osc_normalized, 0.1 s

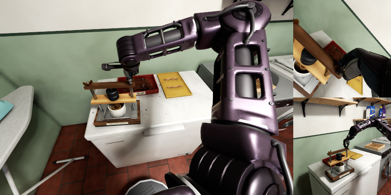R 503 -177 262, 0 -1 -100, 93 -36 0, 7, tips 11 29 103, 21 47 104, 4 50 105, -8 34 48, -18 34 43. Base. Head -30 46. Camera 120 -43 571, 59 -35 -73, -50 -86 0

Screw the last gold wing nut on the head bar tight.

[0.004, 0.000, 0.000, -0.001, 0.001, -0.186, 1.00, 0.000, 0.000, 0.000, -0.001, 0.007, 0.003, 0.000, 0.000, 0.000, 0.000, 0.007, -0.006, 0.000, 0.000, 0.000, 0.000, 0.000, 0.000, 0.000, 0.000]
